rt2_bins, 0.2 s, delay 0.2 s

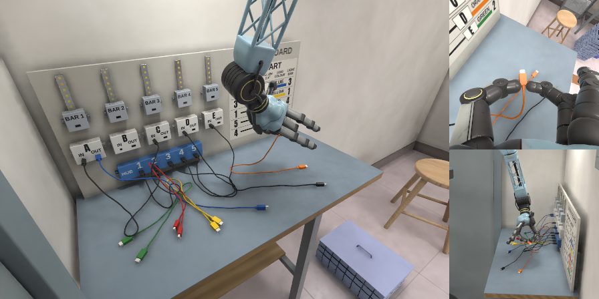R 752 37 156, 30 -60 -74, -80 -58 15, 8, tips 0 -17 158, 30 108 169, 0 13 160, -30 114 166. Camera 146 393 505, 83 -22 -51, -27 -96 -3

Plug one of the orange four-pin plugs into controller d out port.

0 138 165 132 131 127 169 255 128 129 127 128 128 128 128 127 128 128 128 128
